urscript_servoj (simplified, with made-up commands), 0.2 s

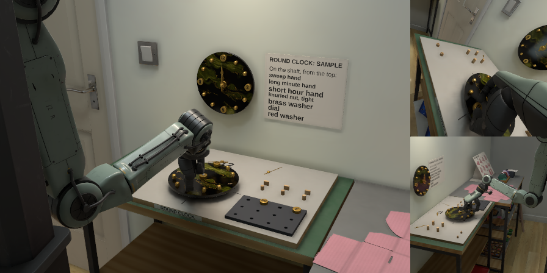R joints 33 0 106 28 -81 -48, 510 -150 905, 0 0 -100, 96 29 0, 6, tips 22 36 129, 24 71 131, 8 53 81, -13 50 72. Torso joints 768. Base. Camera -572 -467 1517, 90 22 -38, 23 -97 -2
servoj([0.5744, 0.0031, 1.8488, 0.4873, -1.4166, -0.8416])
rq_move(241)
set_thumb([0.022, 0.036, 0.129])
set_index([0.024, 0.071, 0.131])
set_middle([0.008, 0.053, 0.081])
set_ring([-0.013, 0.050, 0.072])
set_torso([0.768])
set_base([0.000, 0.000, 0.0000])

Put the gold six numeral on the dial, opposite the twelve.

servoj([0.5742, 0.0016, 1.8412, 0.4877, -1.4075, -0.8464])
rq_move(248)
set_thumb([0.022, 0.038, 0.128])
set_index([0.024, 0.068, 0.129])
set_base([0.000, 0.000, 0.0002])
